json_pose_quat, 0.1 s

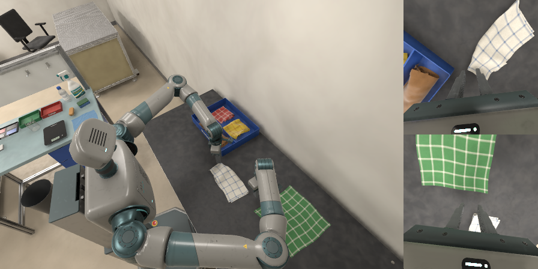R 628 -129 91, 0 0 -100, -99 -17 0, 40. L 524 166 65, 0 -5 -100, -52 -86 4, 32. Base. Camera 320 -497 1150, 12 63 -77, 93 -35 -13
{"right": {"position": [0.628, -0.129, 0.091], "rotation": [0.000, 0.764, -0.645, 0.001], "gripper": 0.040}, "left": {"position": [0.524, 0.166, 0.065], "rotation": [0.026, 0.963, -0.267, 0.009], "gripper": 0.032}, "base": [0.000, 0.000, 0.000]}

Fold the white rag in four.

{"right": {"position": [0.614, -0.097, 0.085], "rotation": [0.003, 0.764, -0.645, -0.005]}, "left": {"position": [0.531, 0.160, 0.064], "rotation": [0.019, 0.933, -0.359, 0.005]}}
